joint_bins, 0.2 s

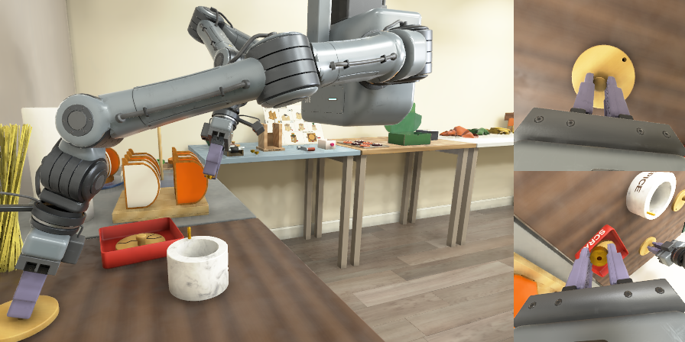R joints 117 10 -118 121 -45 -16 -143, 416 61 159, 36 34 -87, 24 86 44, 27. L joints 83 23 -104 41 -52 -3 -65, 748 296 33, 41 3 -91, 6 -100 0, 20. Torso joints 455. Base. Camera 570 819 324, -33 -92 -21, -94 34 0

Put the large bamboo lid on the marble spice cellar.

128 128 128 128 128 128 128 1 135 136 130 143 121 125 130 1 128 128 128 128
